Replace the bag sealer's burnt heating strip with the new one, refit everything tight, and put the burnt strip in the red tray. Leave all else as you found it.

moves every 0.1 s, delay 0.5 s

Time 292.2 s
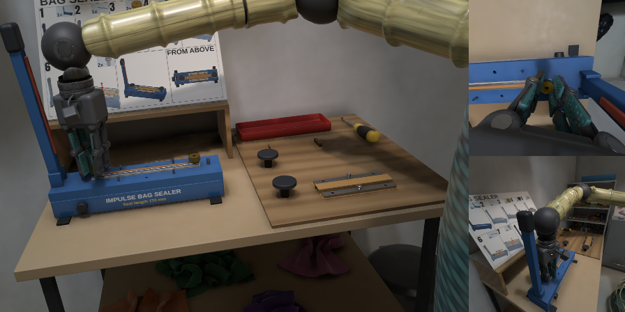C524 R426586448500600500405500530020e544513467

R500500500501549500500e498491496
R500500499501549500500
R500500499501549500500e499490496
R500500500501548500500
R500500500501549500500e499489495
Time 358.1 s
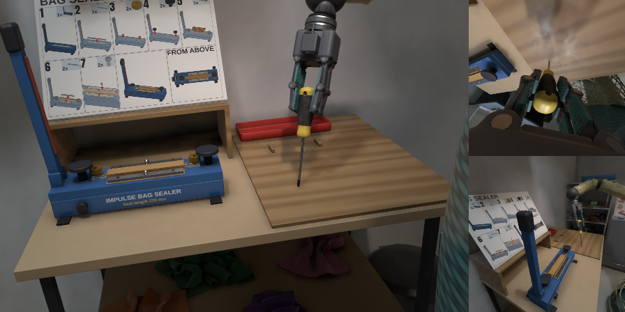C524 R535566462478590462587500450032e667497475

R500506498
R499502498
R499494498501499498500e497496500
R497484498501498499500e496494499
R489475498502494501500e490488498
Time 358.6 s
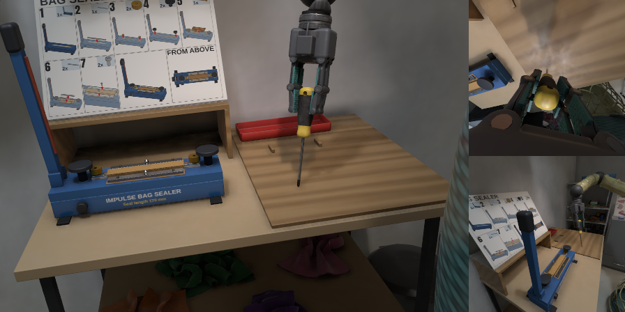C524 R535566462484595474587501450031e661487473

R480470496503488502500e481482499
R470468494505482502500e470478500
R462465493507477503500
R458465491507474504500
R456467491506472504500
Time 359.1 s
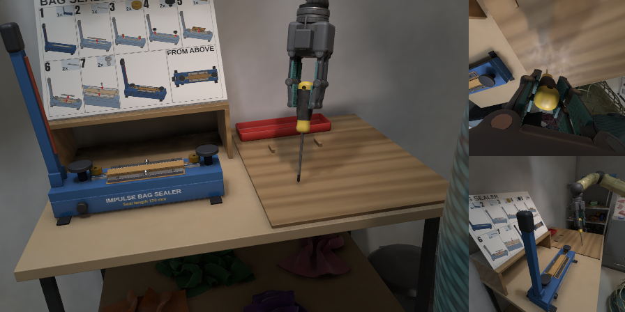C524 R533562461486596475588500452031e660485473

R453473491506471504500e451484500
R450481491507469503500e447489501
R448491490507467503500e444493500
R446497489507466502500e441497499
R444499489507465502500e439500497
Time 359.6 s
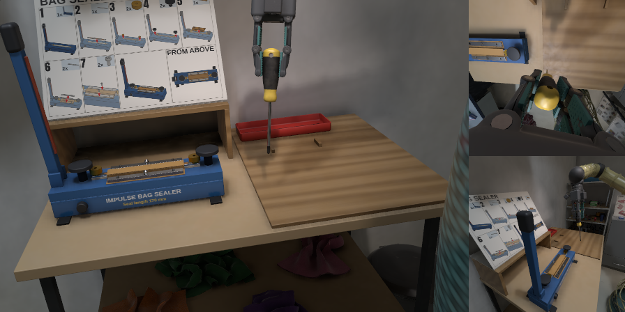C524 R515543457490598481599509492031e642472472

R444501490507465502500e440502495
R445502490507465501500e441505493
R446503490506465500500e441507491
R450509491505468499500e446510491
R457514492505472500500e454512492
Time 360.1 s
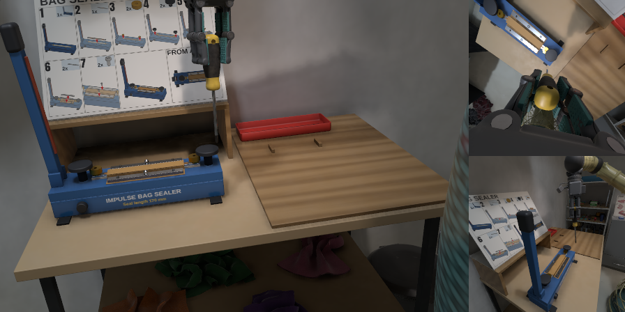C524 R486536452495599489584510554031e611466471

R470515495503480500500
R482511497502488500500
R492506499
hold
R501500500500500500500
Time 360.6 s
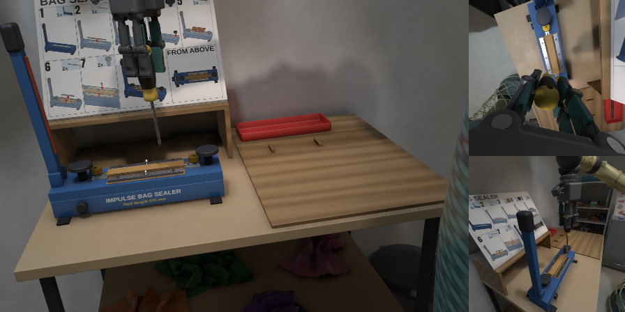C524 R457539446500600497534502594031e578469466

hold
hold
hold
R500499500
hold
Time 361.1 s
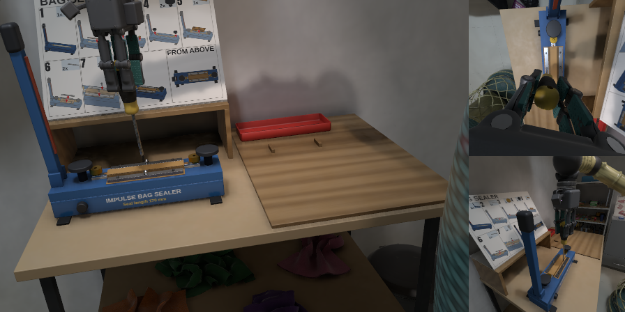C524 R450543445500600500519500598031e568473464

R500500501
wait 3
R500502499
R500505499
R500509499500499500500
R500511498
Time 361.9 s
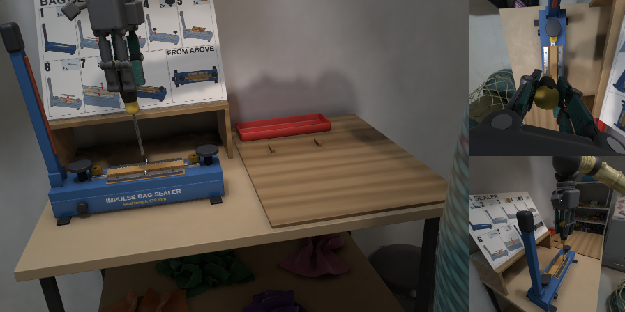C524 R450543445500600500519500598031e568473464

R501510498
R500508499500500501500e501506504
R500506500
R500506500
hold
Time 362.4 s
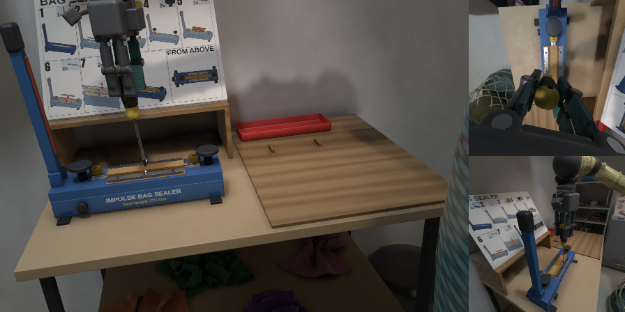C524 R450546445500600500518500598031e568474464

hold
R500505501499522500500
R500505502499544500500e499488492
R500505501500552500500e498486490
R501504501500552500500e498483488
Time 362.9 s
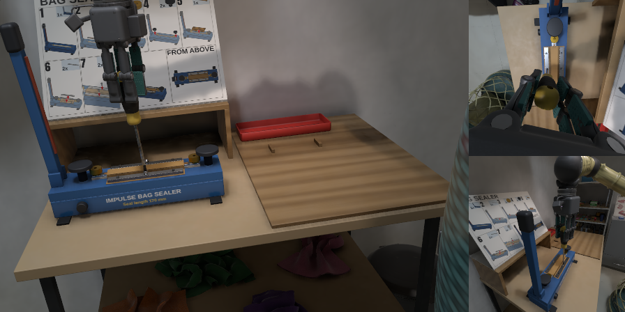C524 R450548445499600500518500598031e568475465

R501504501500552500500e499482487
R502504501499552500500e498483486
R502504501499552500500e498482484
R502504500499553500500e497481483
R502504500499553500500e496481482
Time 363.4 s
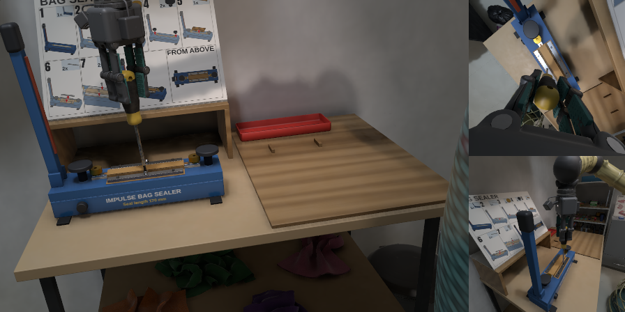C524 R450548445499600501573500569031e568470462

R502503500500552500500e495481480
R503503499500552500500
R503503499500552499500e493480476
R503503499500552499500
R502503499500550499500e491482473
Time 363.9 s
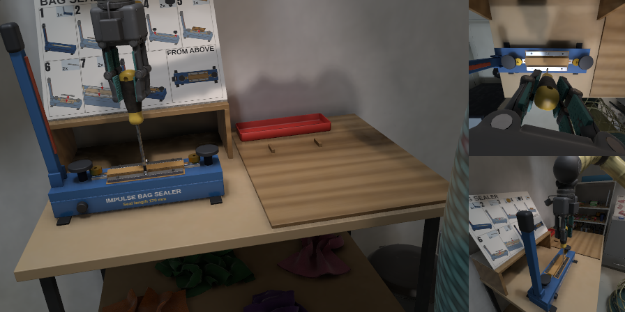C524 R451548446499600501597501477031e568459453

R502503498500540499500e488483471
R502504498500530498500e480476452
R502504498500525498500e471471432
R501504497501524498500e465476424
R500503499501518498500e473487444
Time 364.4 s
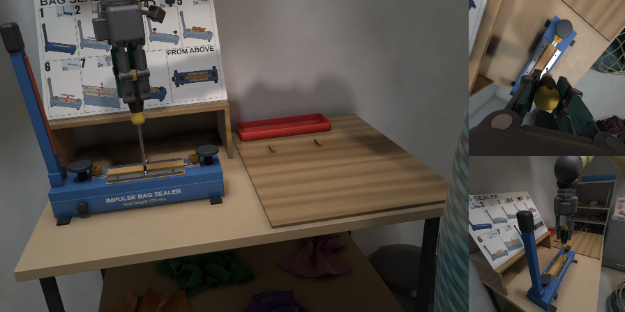C524 R452548446499600500534500406031e566447441

hold
hold
R502503501501500499500
hold
hold
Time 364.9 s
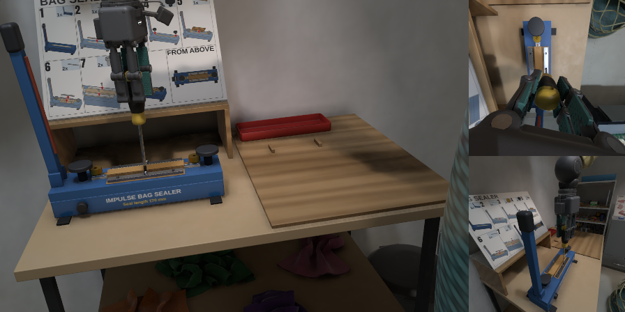C524 R453548445499600499481499402031e556435414

R499499500e494499489
R499496499e493498484
R499492498501495499500e494496483
R500489498501488500500e497495484
R500492500501476500500e502498498
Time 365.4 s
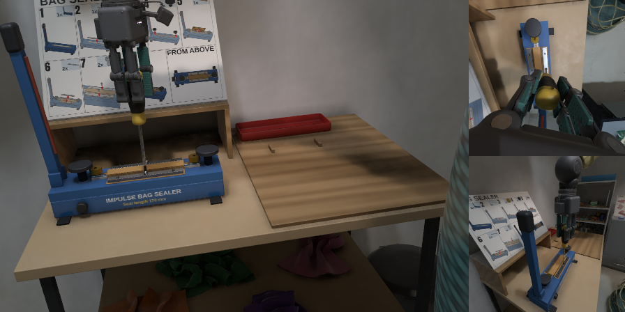C524 R453548445499600499478499402031e553434408

R500496502500464500500e509502517
R500498503499455500500e514504531
R499499502499448500500e516508539
R498499501499444500500
R498500501499443500500e516515542
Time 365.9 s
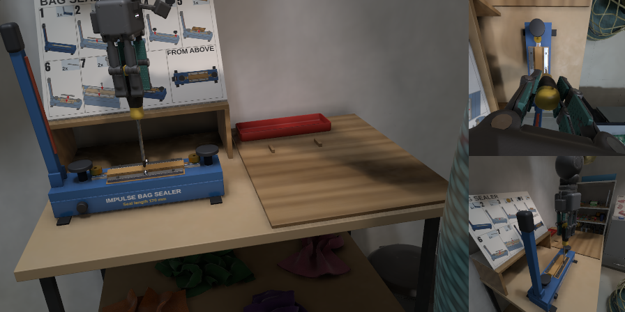C524 R453545444500600500492500400031e551432401

R498500501500442500500
R498500502500442500500e512519539
R497500500499441500500
R497501500499442500500e509523536
R497501500500443500500
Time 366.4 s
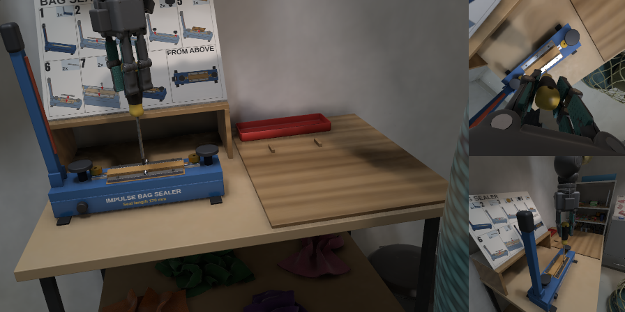C524 R452544446500600500576500435031e558435417

R497500499500444500500e505523529
R497500498500444499500
R498501499500445499500e503523525
R498501498499444500500
R499500498499445500500e504522521
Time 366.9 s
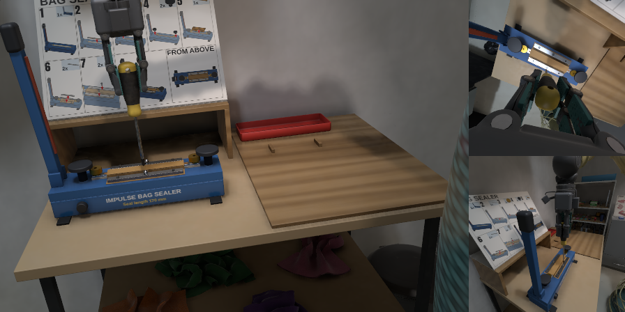C524 R451545446500600500592500540031e564446438

R500500497500445500500
R501500497500445500500e503520517
R501500497500446499500
R502500499500448499500e502520515
R501500498499447500500
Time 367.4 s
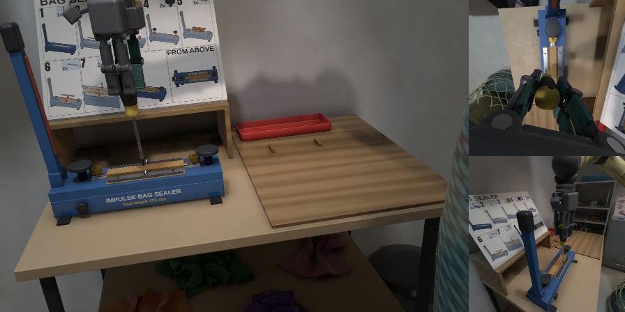C524 R450545446500600500508500600031e567458453

R502500498499447500500e502520514
R502500498500447500500
R502500498500448500500e501517511
R502500499500448499500
R502500500500448499500e501518510
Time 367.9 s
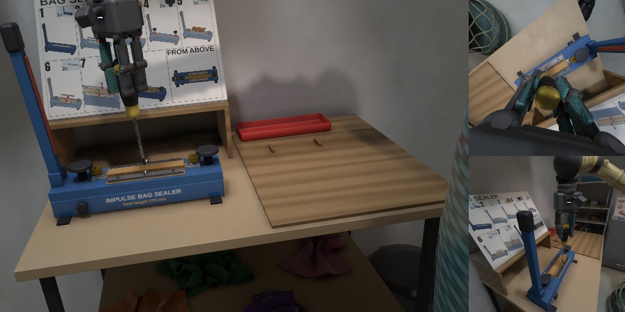C524 R450545445500600500418500558031e568469462

R502500500500448500500
R502500500500449500500e501515508
R502499500500449499500
R502500501500450499500e500515507
R501500500499463500500
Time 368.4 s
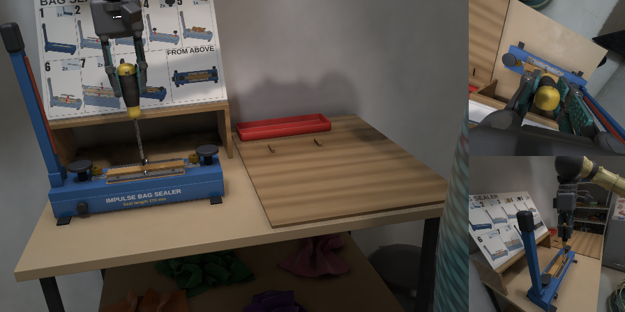C524 R452545444500600500408500461031e569479468

R501500500499483500500
hold
R500499499501500500500
hold
hold
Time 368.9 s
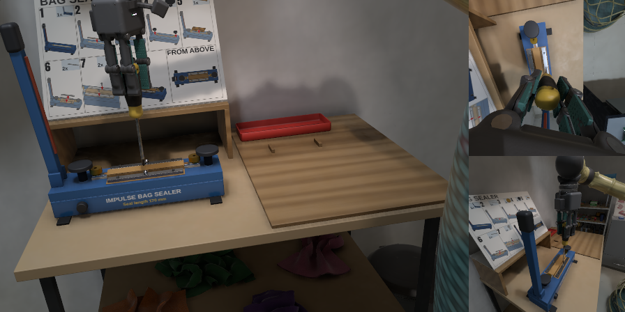C524 R453545445500600500478500402031e569487473

hold
hold
R499500499
hold
R500500499
hold
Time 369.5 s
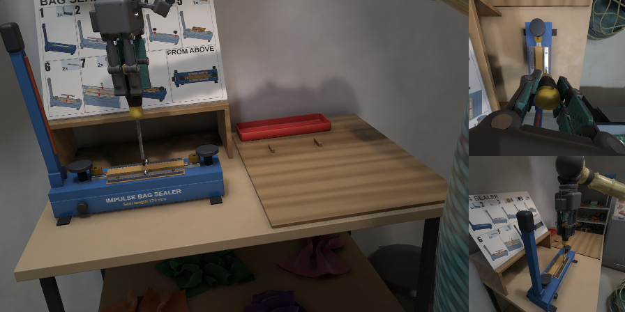C524 R453545445500600500486500401031e570489473

hold
R500500499
R501503500
R501506500500499500500
R501506500
R500505500500501500500
R500505500500505500500
R500505499500512500500e499501500
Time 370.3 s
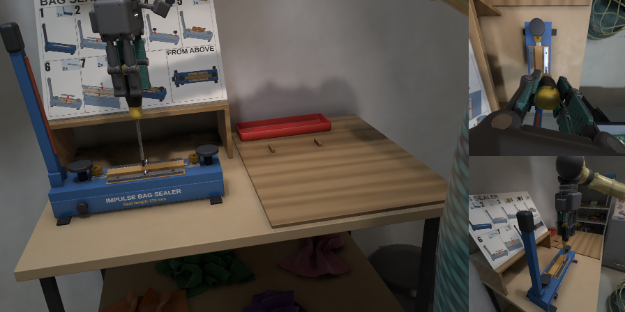C524 R453545444500600500486500401031e569489473

R499504499500528500500e500498499
R498504499499543500500e499492496
R497504499500549500500e499488494
R497504499500551500500e499487493
R498504499500552500500e499486492
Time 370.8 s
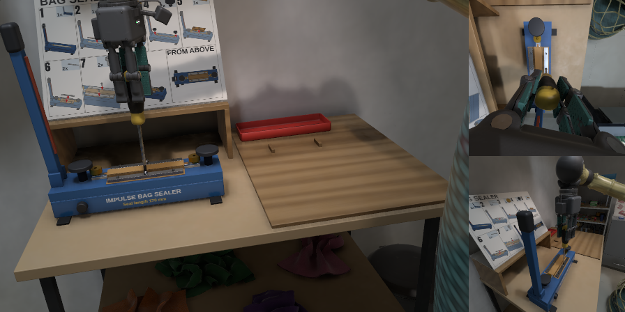C524 R453549445500600500484500401031e570489474

R498504500501553501500e499485492
R498504500501553500500e500485492
R497504501501554500500e498484490
R497504501501554500500e497482488
R498504502501554500500e497482488
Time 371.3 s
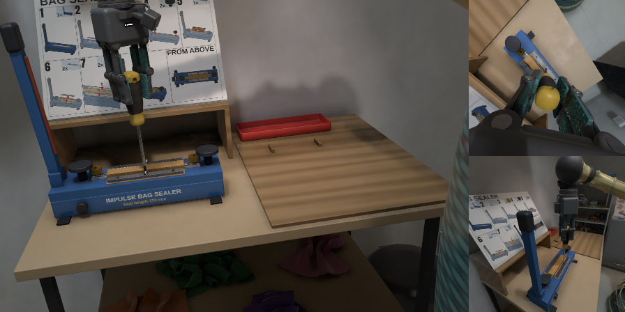C524 R452549444500600500420500440031e569484471

R498504502501553500500e497483488
R499504502501554500500e497482486
R499504502501554500500e496481485
R499504502500554500500e495480484
R499504502500555499500e494480482
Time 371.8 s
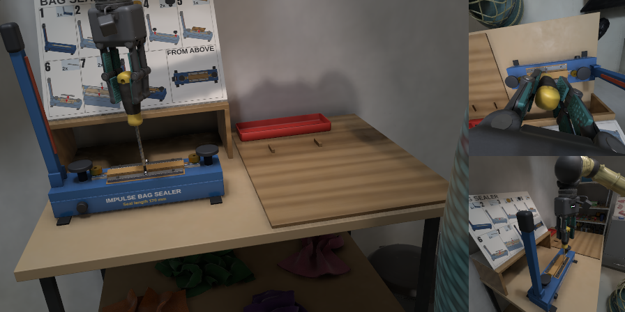C524 R451549444500600499407500537031e569475466

R500504502500556499500e494479480
R501504501501556500500e495479479
R502504500501557500500e494479478
R502504500500557499500e493479476
R502504500499557499500e492478474
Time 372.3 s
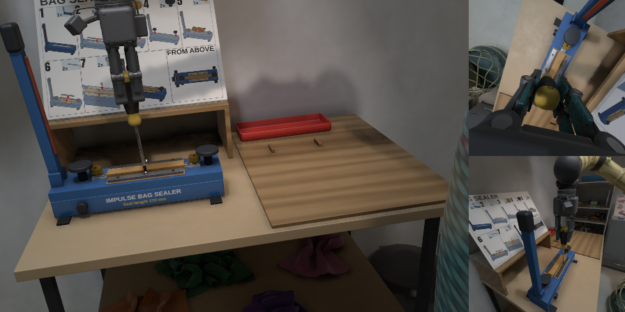C524 R450549445499600500482500598031e568465458

R503504500499558499500e491479471
R503504499500558499500e490480469
R503504499500559499500e488480466
R503504499500559499500e485481464
R503504499500559498500e484483462
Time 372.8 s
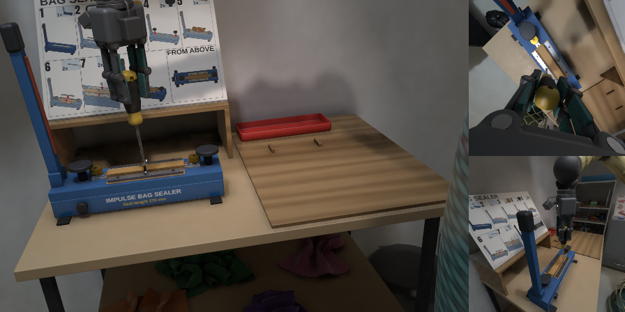C524 R451549446499600501578500563031e566453447

R503504498500559498500e482485459
R503504497500559498500e480486457
R502504497500559498500e478489456
R502504497500559498500e477493456
R502503498500550498500e479496461
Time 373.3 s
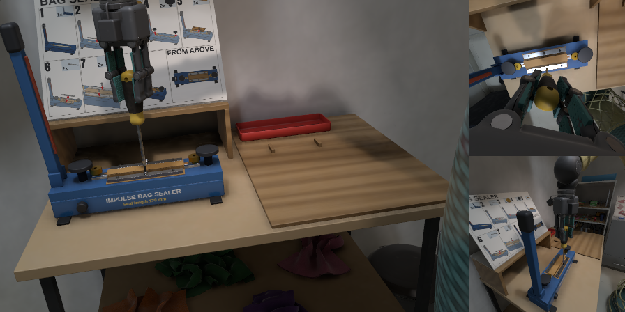C524 R452549446499600500591501459031e561441429

R501503498500527498500e485499473
hold
R501503500500501499500e494501493
Re495501496
hold
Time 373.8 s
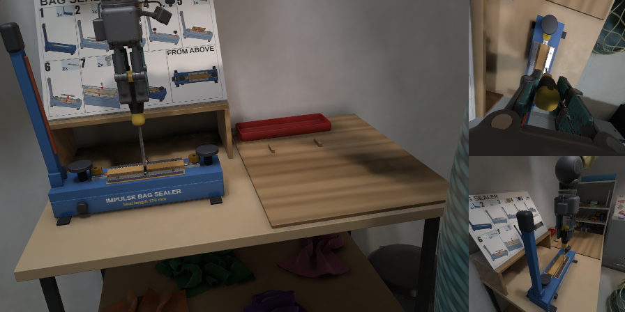C524 R453549445499600500502500400031e553434407

hold
R499500499
R498496499
R499492499500495499500
R500489500500487500500
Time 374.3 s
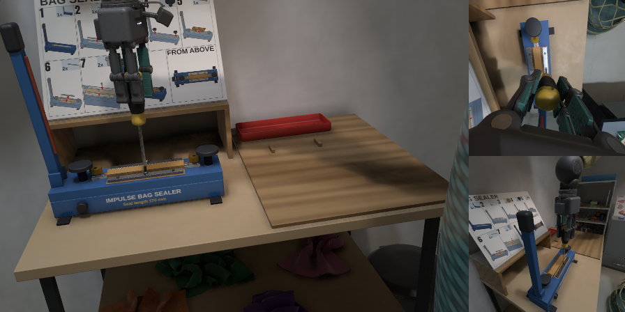C524 R453549445499600500478499402031e549433399

R500492501500469500500e514500524
R500496501499451500500e519504539
R499499502499443500500e519508544
R499500502499442500500
R498499501499442500500e516515541
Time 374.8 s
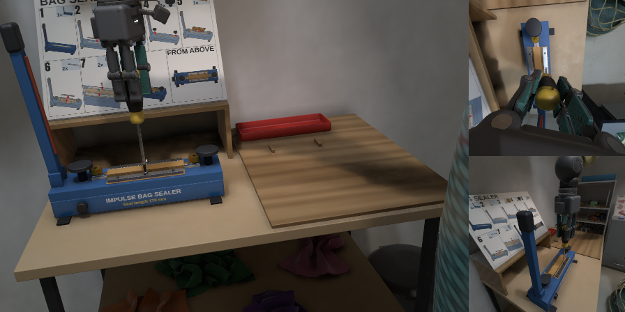C524 R452547444500600500482500402031e549433399

R498500501499442500500e515518541
R498501502500443500500e512519539
R498500500500442500500
R498500499500442500500e509521534
R497500499499442500500
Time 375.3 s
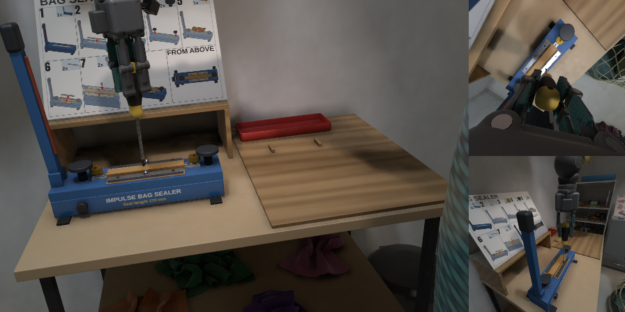C524 R452545445500600500564500423031e558435417

R497501500499444499500e506523530
R498501500500445499500
R498501499500444500500e505523525
R498500498499445500500
R499500499499444500500e503523522
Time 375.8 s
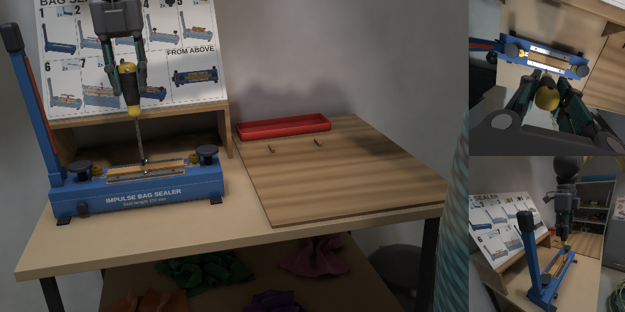C524 R451545446500600500597500524031e564446438

R500500498500444500500
R501500497500446500500e503521518
R501500497500447500500
R501500499500447500500e501520515
R501500498500447499500
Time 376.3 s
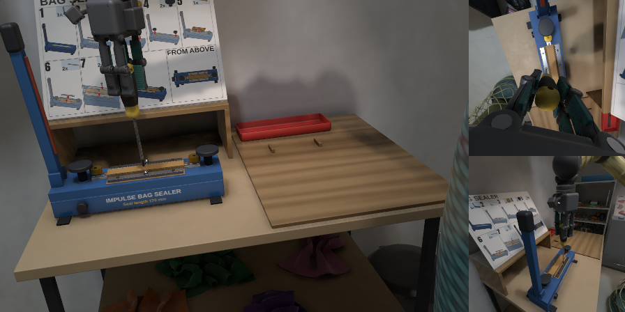C524 R450545446500600500525500597031e567458452

R501501498500447499500e501520513
R501500498499447500500
R502500499499447500500e501519512
R503500499500447500500
R502500499500447500500e500516509
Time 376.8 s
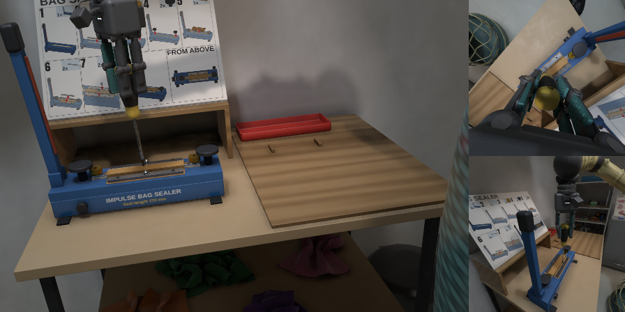C524 R450545445499600500429500570031e568469462

R502500499500448499500e499517509
R501500500500449499500
R501500500500449500500e500515507
R502499500500449500500
R502500501500458499500e500513506
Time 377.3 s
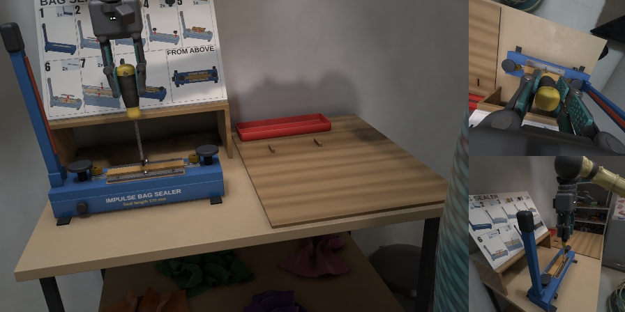C524 R451545444499600499403499476031e569479468

R501500500500477500500
hold
R500499499
R500499499500500499500
hold
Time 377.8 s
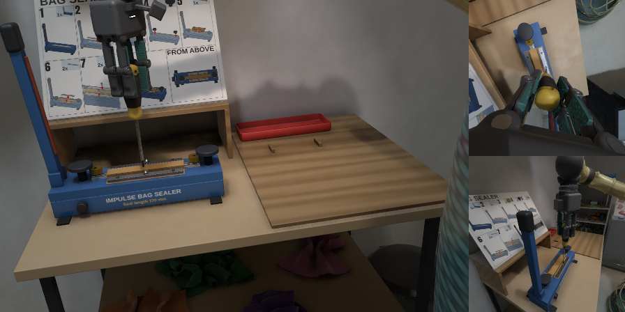C524 R452546444500600500467500406031e569487472

R499500499500500500500
R500500500
R501504500
R501507501
R501506501
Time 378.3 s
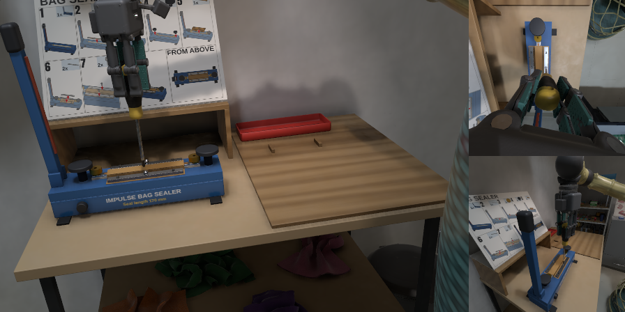C524 R453546444500600500487500401031e569490473

R501505500500502500500
R500505499500506500500
R499505499500516500500
R499504499500533500500e500495497
R498504499501546500500e500492496
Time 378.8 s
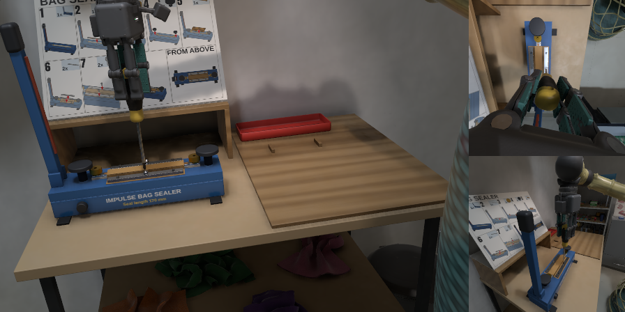C524 R453547445500600500487500401031e569490474

R498504500501550500500e499488494
R498504500501551500500e499486493
R498504500501552500500e499485492
R498505501501553500500e499484491
R498505501501554500500e498484490
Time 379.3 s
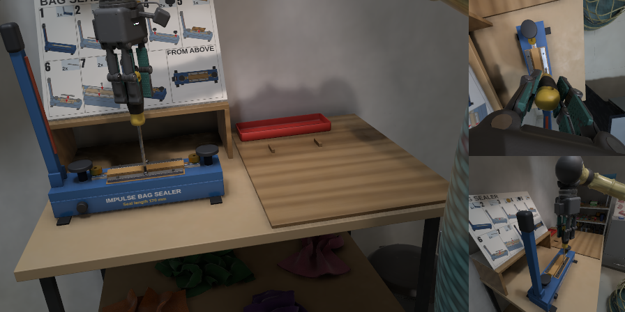C524 R453549445500600500460500408031e569489473

R498505501501553500500e497484490
R497505502501553499500e496483489
R497505502501554499500e496483488
R498505502501553500500e497482487
R499505502502554500500e497481486
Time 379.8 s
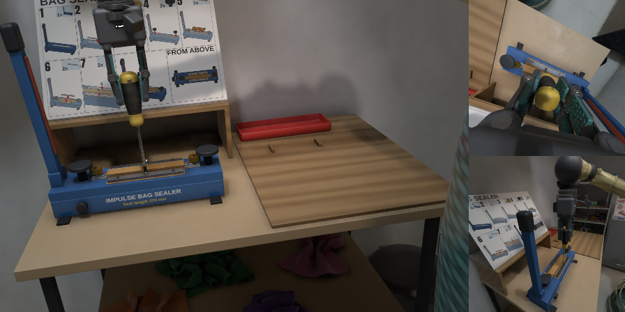C524 R452549444500600499402500482031e569481469

R499505502501554500500e496481485
R499505502501554499500e496481484
R499505502501556499500e495480482
R501505502501556499500e495479480
R502505501501556500500e496478479
